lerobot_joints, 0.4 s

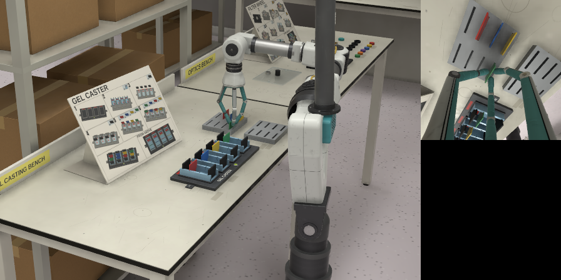R joints 77 97 -70 95 -88 94 10, 385 -568 942, 0 0 -100, -98 20 1, 13, tips 0 -12 200, 11 7 200, -12 7 200. Torso joints 311. Base. Camera -172 1802 1953, 24 -88 -41, -96 -27 1
{"j1.pos": 77.1, "j2.pos": 96.7, "j3.pos": -69.6, "j4.pos": 94.8, "j5.pos": -87.9, "j6.pos": 93.7, "j7.pos": 10.0, "grip.pos": 8, "thumb_x.pos": 0.0, "thumb_y.pos": -12.3, "thumb_z.pos": 199.7, "index_x.pos": 11.1, "index_y.pos": 6.7, "index_z.pos": 199.9, "middle_x.pos": -11.7, "middle_y.pos": 7.3, "middle_z.pos": 199.6, "t1.pos": 310.7, "forward.pos": 0.0, "left.pos": 0.0, "turn_left.pos": 0.0}

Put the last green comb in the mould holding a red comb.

{"j1.pos": 77.1, "j2.pos": 96.7, "j3.pos": -69.6, "j4.pos": 94.8, "j5.pos": -87.9, "j6.pos": 93.8, "j7.pos": 10.0, "grip.pos": 0, "thumb_x.pos": 0.0, "thumb_y.pos": -5.5, "thumb_z.pos": 199.5, "index_x.pos": 5.3, "index_y.pos": 3.1, "index_z.pos": 199.7, "middle_x.pos": -5.3, "middle_y.pos": 3.4, "middle_z.pos": 199.8, "t1.pos": 310.8, "forward.pos": 0.1, "left.pos": -0.2, "turn_left.pos": 0.0}
